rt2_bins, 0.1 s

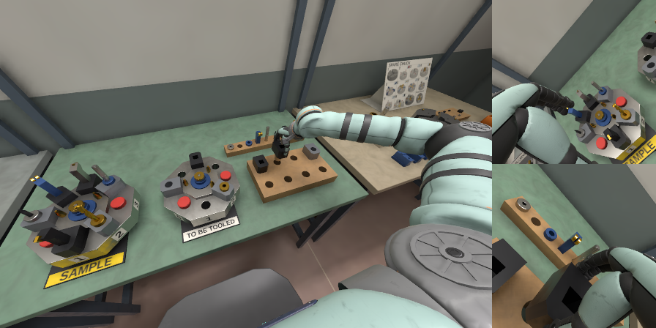R 525 -333 989, 0 0 -100, 100 0 0, 60, tips 13 3 105, 19 75 106, 5 75 106. L 270 328 1276, 0 0 -100, -100 0 0, 81, tips 13 10 103, 18 -89 104, 3 -90 105. Base. Head -19 44. Camera 105 -29 1432, 63 -23 -74, -33 -95 2

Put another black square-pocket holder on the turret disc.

0 123 140 142 128 128 128 113 128 128 128 128 128 128 128 128 128 128 128 128 128 128 128 0 128 128 128 128 128 128 128 128 128 128 128 128 128 128
